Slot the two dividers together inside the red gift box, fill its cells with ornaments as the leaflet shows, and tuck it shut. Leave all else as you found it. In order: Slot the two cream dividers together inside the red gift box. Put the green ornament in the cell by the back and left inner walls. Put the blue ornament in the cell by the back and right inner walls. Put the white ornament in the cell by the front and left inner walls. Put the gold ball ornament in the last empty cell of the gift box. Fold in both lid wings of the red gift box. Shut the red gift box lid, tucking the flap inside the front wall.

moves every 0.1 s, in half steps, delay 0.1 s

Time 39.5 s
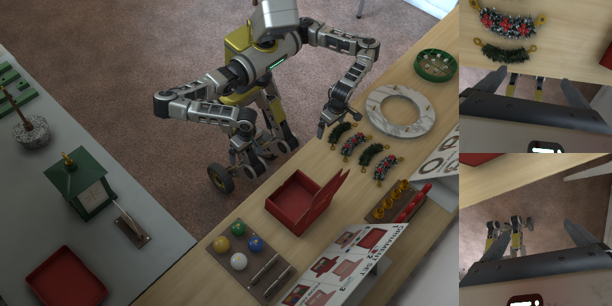C557 R518833463500600500423500436110e450783484 L602837493500600500423500436110e639792555

hold
R500496500 L500496500
R500482500e500482500 L500482500e500482500
R500466500e500464500 L500466500e500464500
R500452500e500454500 L500452500e500454500
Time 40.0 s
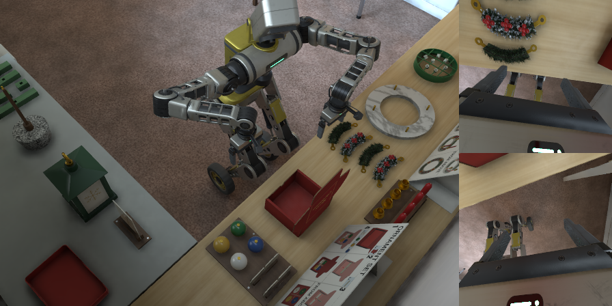C557 R518830462500600500423500436110e450782484 L602834493500600500423500436110e639791555

R500446500e500452502 L500446500e498452500
R500452500e500454502 L500452500e498456500
R500458500e500460500 L500458500e500460500
R500462500e500462498 L500462500e500462500
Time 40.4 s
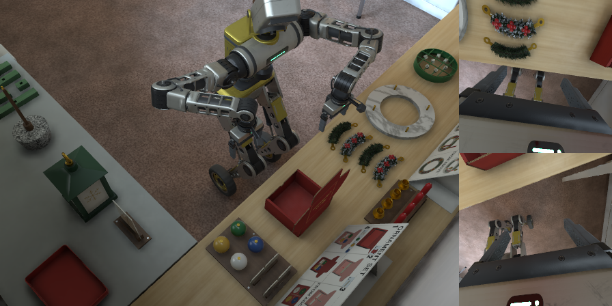C557 R518819463500600500423500436110e450772484 L602823494500600500423500436110e639781555

R500460500e500460500 L500460500e500460500
R500466500e500462500 L500466500e500462500
R500478500e498470498 L500478500e502470500
hold
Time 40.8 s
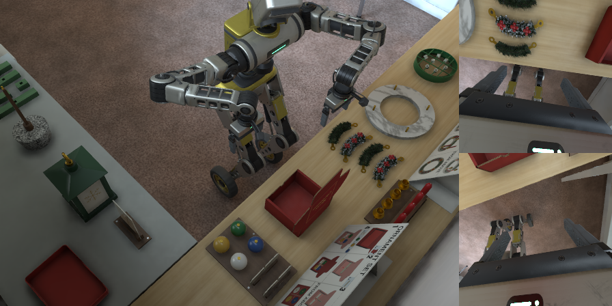C557 R518811463500600500423500436110e450763484 L602816493500600500423500436110e639772555

L500500500
hold
hold
hold
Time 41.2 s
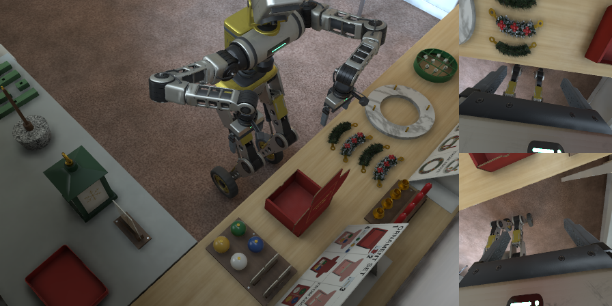C557 R518811463500600500423500436110e450762484 L602815493500600500423500436110e639771555

hold
R500500500500502500500
R498500500500504500500
R496500500502506498500
R494502499502508498500
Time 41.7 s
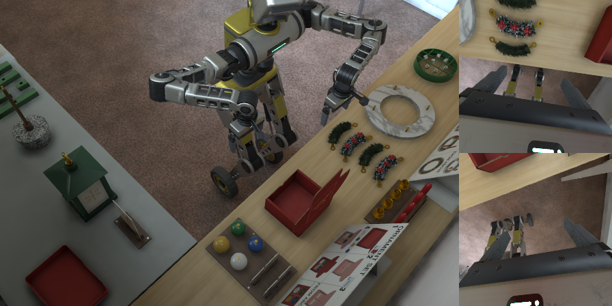C557 R518811463500600500422500437110e450762484 L602815493500600500423500436110e639771555

R492502499504512496500e490512505
R492504501504514496500e489510507
R492504501504516496500e489512507
R492506501506518495500e490516505
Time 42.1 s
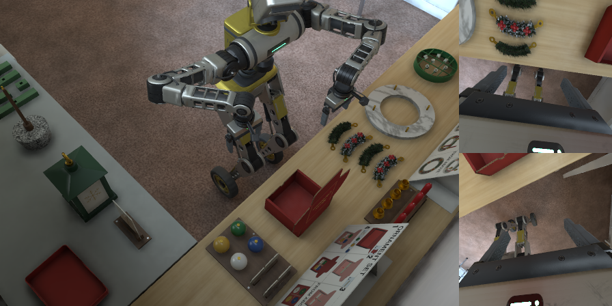C557 R517811462503600502418503443110e447764485 L602815493500600500423500436110e639770555

R494506503508520495500e488524503
R494506503507520493500e488526503
R496508502507522493500
R498510504509522493500
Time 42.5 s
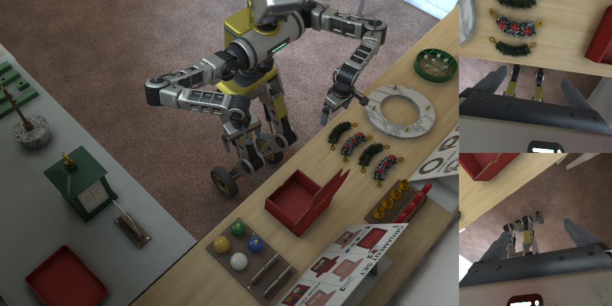C557 R515813463507600506410510457110e445769486 L602815493500600500423500436110e639771555

R503512508511522493500e494534499
R507512507513522493500e494538497
R509512509514522495500e499536492
R513512509514522495500e503534490
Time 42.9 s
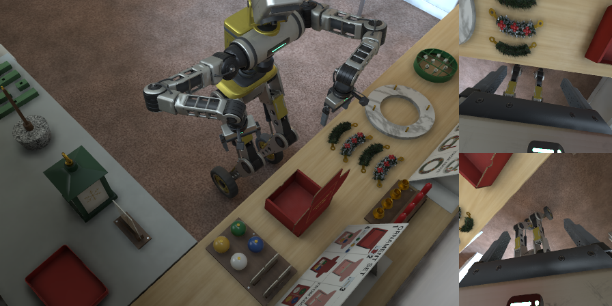C557 R516815464514598513405517473110e443777485 L602815494500600500423500436110e639771555

R519512510514520497500e507538485
R523510512514518497500e512536479
R525510514514516499500e516536479
R529506515514516501500e522532476 Le498498500
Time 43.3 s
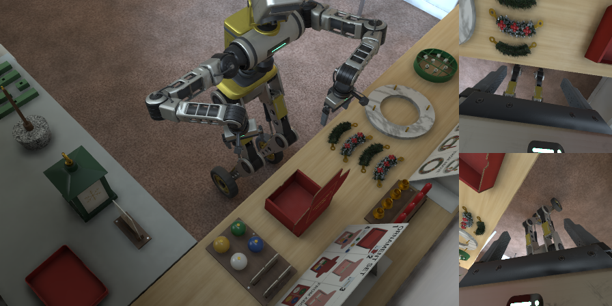C557 R519818466519596520403522490110e445784483 L602815493500600500423500436110e639771555

R533504515514514503500e526528472
R538502517512512503500e529520469
R538502517511512507500e531514469
R536496517509510509500e539506466
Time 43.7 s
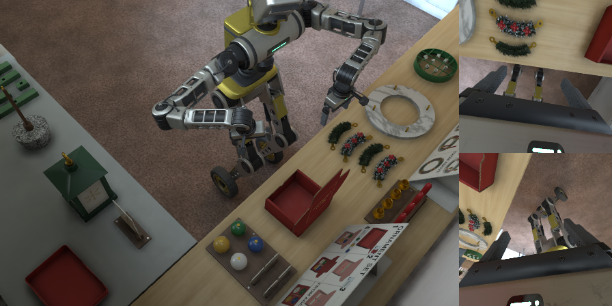C557 R526819470520594528402521503110e450790477 L602815493500600500423500436110e639770555

R536494517505510512500e541498466
R534492517503510514500e541490468
R529490515499510516500e542484470
R525490514498510518500e542474474 Le500496500
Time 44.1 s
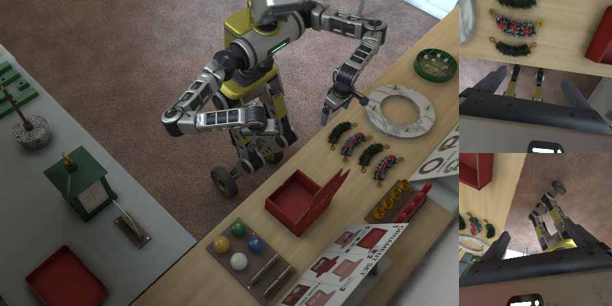C557 R534818474514594531401511511110e459790470 L602815493500600500423500436110e639771555

R523490510494510519500e542468476 Le500500500
R521486506490512521500e540460480
R514484505488514521500e541454484
R510482501484516521500e537452489
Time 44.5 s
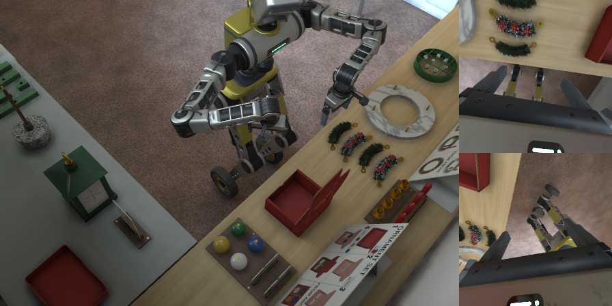C557 R539815476503597525402498519110e469783465 L602815493500600500423500436110e639771555

R506482499482516522500e536448493
R502480496480518522500e532442499
R497478490478520522500e526440504
R493476489476522520500e523442508
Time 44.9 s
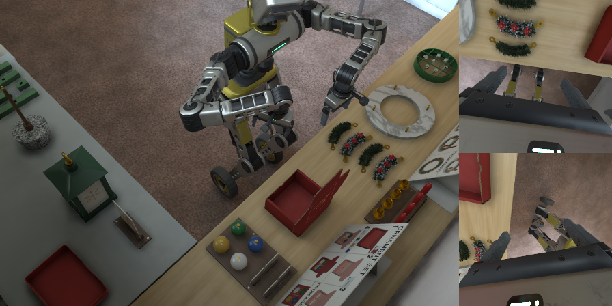C557 R540811476489599513407485532110e476772464 L602815493500600500423500436110e639770555

R491474487475522518500e519442512
R487472485473524518500e516442517
R484472483473524516500e514444521
R482472483475524514500e510446523
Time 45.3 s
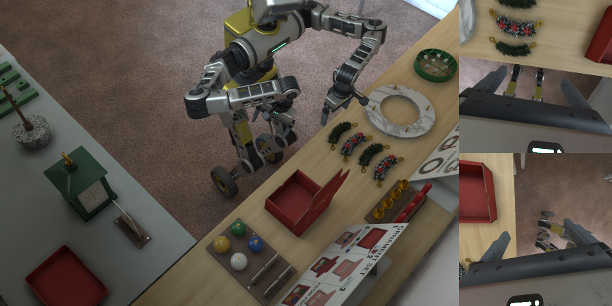C557 R538806473475597497416480551110e480759466 L602815493500600500423500436110e639770555

R481470484475524512500e506450526
R481470486475524510500e504454526
R481470486477524510500e504458526
R481472486479522508500e502460526
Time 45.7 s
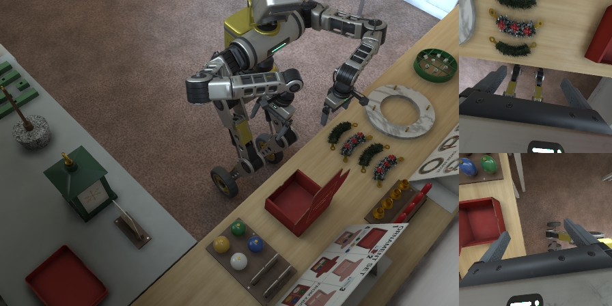C557 R534800469465592485429485569110e482749472 L602815493500600500423500436110e639770555

R481474488481520508500e500466526
R481476490480518506500e500470524
R483478491484516505500e498476520
R485480493486514503500e498478518
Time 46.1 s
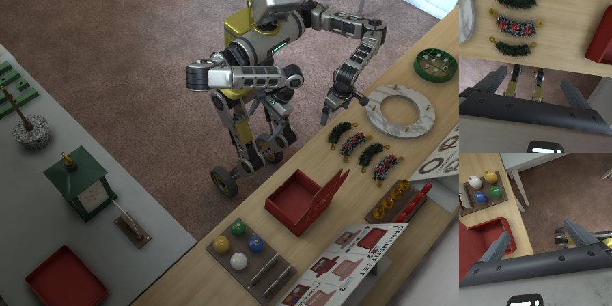C557 R531795467458588478440491580110e482741477 L602815494500600500423500436110e639770555

R488484495488512503500e497484516
R490488497492508503500e499488512
R492492497494506503500e499492508
R496496498496504500500e499494506
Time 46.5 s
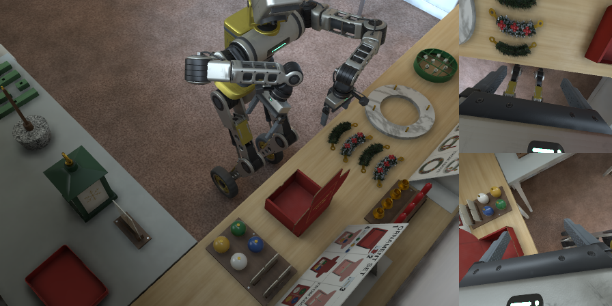C557 R527790465453584474449499586110e481738481 L602815494500600500423500436110e639770555

hold
hold
hold
B500500498
B500500493
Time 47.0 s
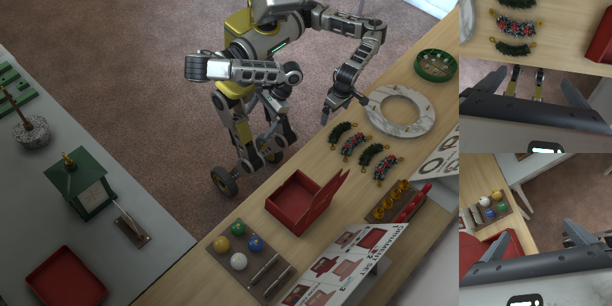C557 R527790465453584473451500587110e481737481 L602815493500600500423500436110e639770555

B500500486
B500500479
B500500471
R498500500 B500500465
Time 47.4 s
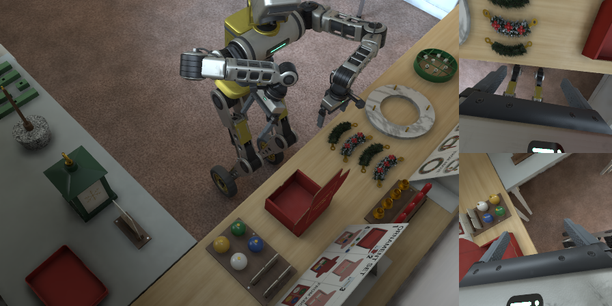C557 R523790466452584475454500589110e477737483 L599815491500600500421500439110e638770551

L498500498 B500500458
B500500452
B500500446
B500500441
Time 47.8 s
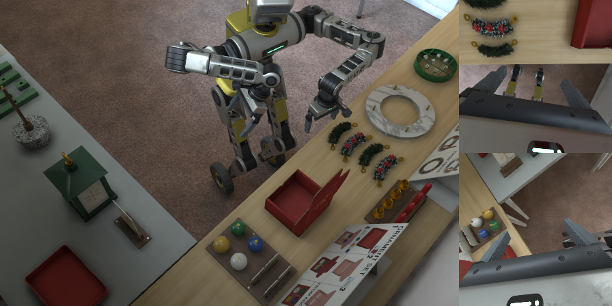C557 R507790469449584482467500594110e466737491 L585815483500600500413500451110e634770538

B500500436
R498500500 B500500432
B500500427
B500500424
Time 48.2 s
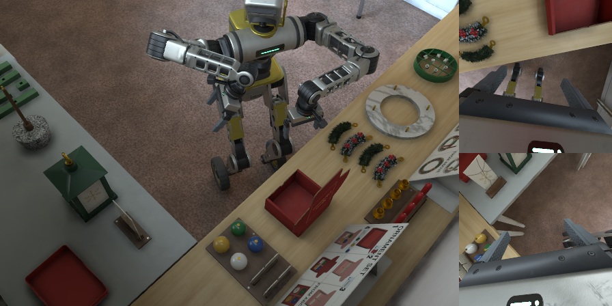C557 R488790475446584491483500599110e451737506 L569815475500600500406500467110e624770520

L498500500 B500500421
B500500419
B500500416
B500500415
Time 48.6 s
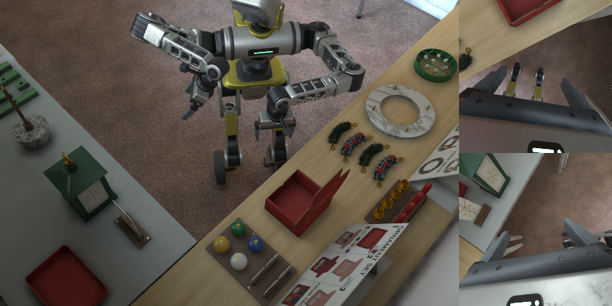C557 R463790491446584505510500599110e436737527 L540815470500600500400500493110e608770501

B500500415
B500500415
B500500416
B500500417
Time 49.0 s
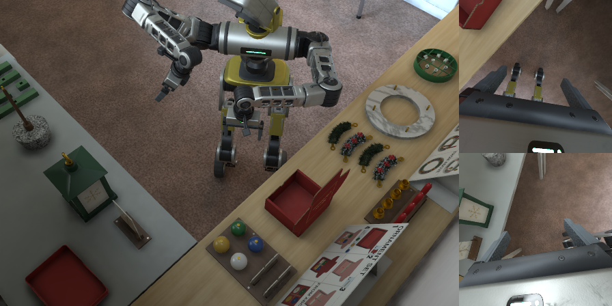C557 R443790512449584519535500594110e427737554 L512815472500600500402500518110e586770484

B500500419
B500500421
B500500424
B500500428
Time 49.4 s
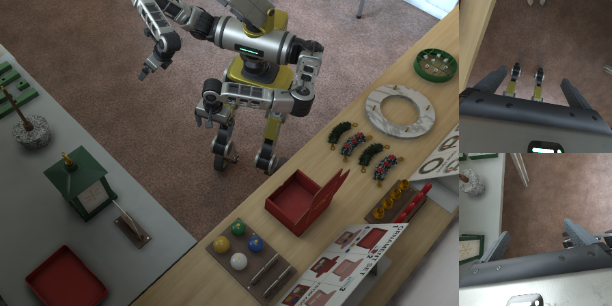C557 R430790536455584531557500582110e424737581 L488815481500600500409500541110e562770475

B500500433
L502500500 B500500437
B500500442
B500500447
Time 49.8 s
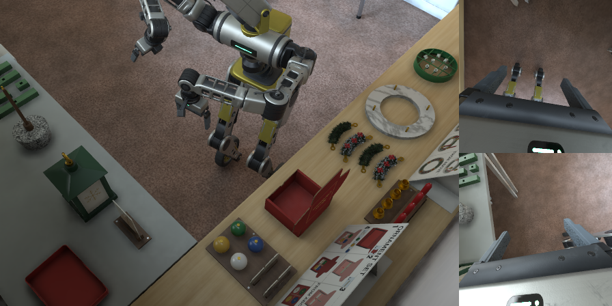C557 R424790558462584539572500570110e427737604 L470815492500600500419500559110e540770471

B500500453
B500500459
R500500498 B500500466
B500500473
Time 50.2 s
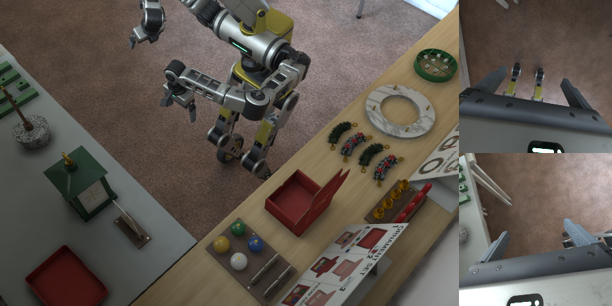C557 R422790573468584544581500559110e432737619 L458815502500600500428500569110e525770472

L502500498 B500500480
B500500487
R502500498
B504500502
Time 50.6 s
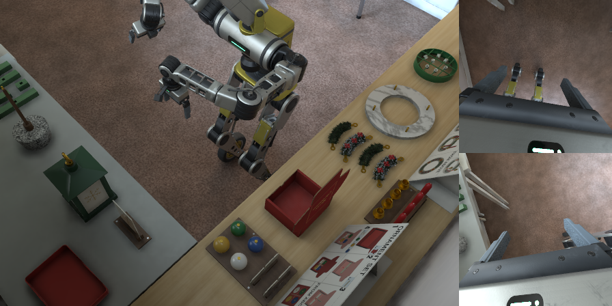C557 R422790579470584545584500555110e435737625 L455815506500600500432500573110e518770472

B513500509
R498500498 B525500517
B536501525
L498502496 B546501532
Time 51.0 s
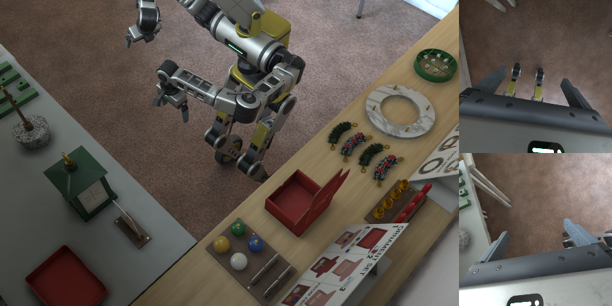C557 R417790570468584544582500558110e430737619 L452815498500600500429500570110e517770468

R500500496 B553502537
B559502542
L502500498 B564503545
R500500498 L502500498 B567503547
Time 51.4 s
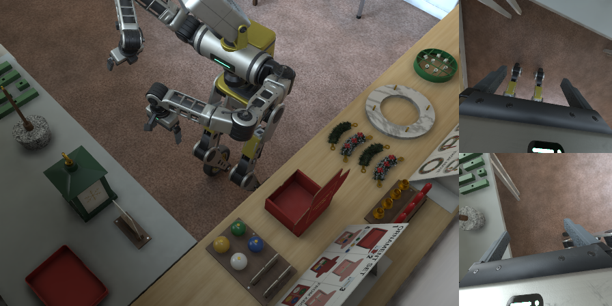C557 R402790539463584540574500567110e411737591 L446815472500600500421500562110e514770451

B567503547
B565503546
B561503544
B556502541
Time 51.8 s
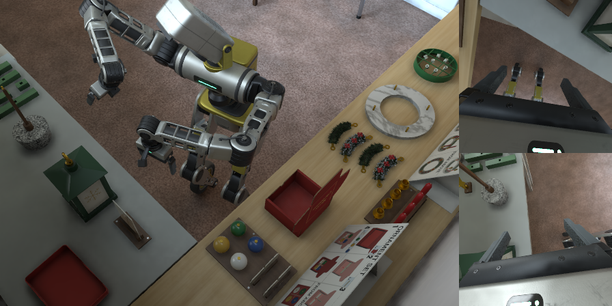C557 R389790499458584535564500576110e391737553 L442815439500600500413500550110e512770428

B550502536
B541501529
B531501522
B520500514
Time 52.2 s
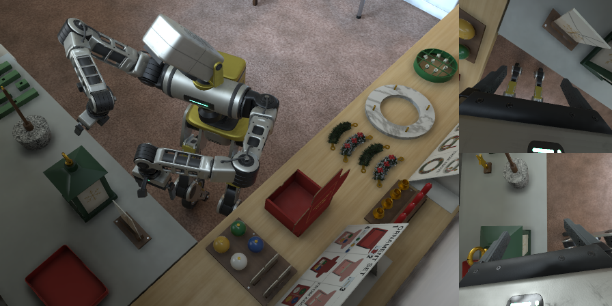C557 R384790472455584531557500582110e379737521 L442815417500600500409500542110e514770411

R501498506 L498498504 B510500507
B502500505
R500500504 B499500510
L502500500 B499500519
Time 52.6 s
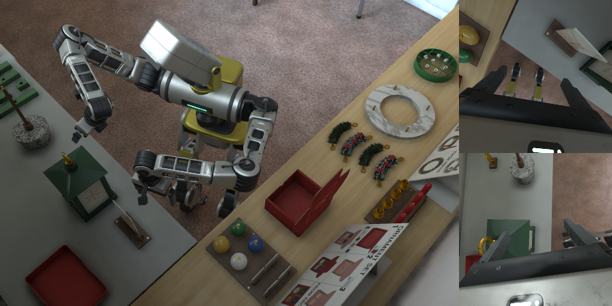C557 R383790465454584530555500584110e377737513 L443815411500600500408500539110e514770406

B500500528
R500500496 B501500536
L502500500 B501500544
B501500551
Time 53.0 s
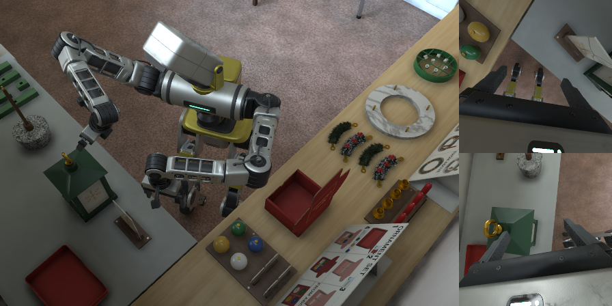C557 R388790455452584525546500589110e377737505 L453815408500600500405500530110e523770409

R502500500 B500500558
B500500564
L502500500 B500500570
B500500574
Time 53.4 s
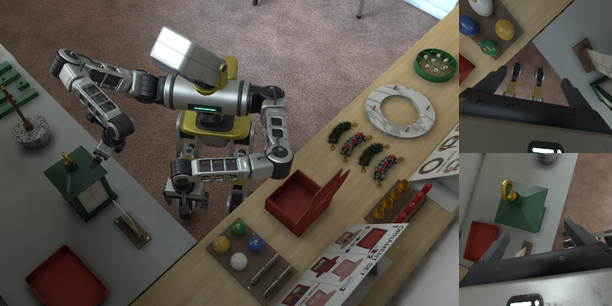C557 R400790438448584516530500595110e380737486 L472815403500600500401500513110e539770416

B500500577
R500500500 B500500580
B500500582
B500500583
